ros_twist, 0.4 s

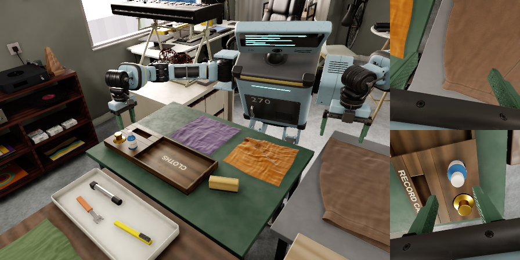R 548 -533 155, 1 0 -100, 98 -20 1, 55. L 401 296 207, 0 0 -100, 0 100 0, 110. Base. Camera 1280 194 755, -73 -39 -55, -44 90 -6

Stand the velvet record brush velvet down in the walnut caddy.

right_twist: {linear: {x: 0.026, y: 0.237, z: -0.010}, angular: {x: -0.02, y: 0.01, z: 0.20}}
right_gripper: {position: 0.055}
left_twist: {linear: {x: 0.000, y: 0.000, z: 0.000}, angular: {x: 0.00, y: 0.00, z: 0.00}}
left_gripper: {position: 0.110}
cmd_vel: {linear: {x: 0.000, y: 0.000}, angular: {z: 0.000}}
